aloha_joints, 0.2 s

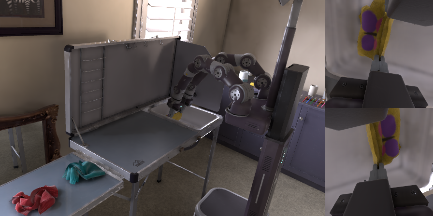R joints -13 48 37 63 -2 18 -76, 558 -79 782, 24 5 -97, 97 -1 24, 4. L joints -15 60 12 78 9 15 -84, 562 44 782, 23 -11 -97, -97 0 -23, 3. Torso joints 702. Base. Camera -387 1641 1580, 50 -78 -37, -81 -57 11
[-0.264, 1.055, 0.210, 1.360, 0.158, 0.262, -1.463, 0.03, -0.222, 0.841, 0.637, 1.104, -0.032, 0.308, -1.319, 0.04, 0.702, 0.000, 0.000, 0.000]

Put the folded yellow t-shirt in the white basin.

[-0.271, 1.053, 0.242, 1.387, 0.202, 0.235, -1.498, 0.02, -0.226, 0.838, 0.665, 1.134, 0.007, 0.289, -1.349, 0.03, 0.702, 0.000, 0.000, 0.000]
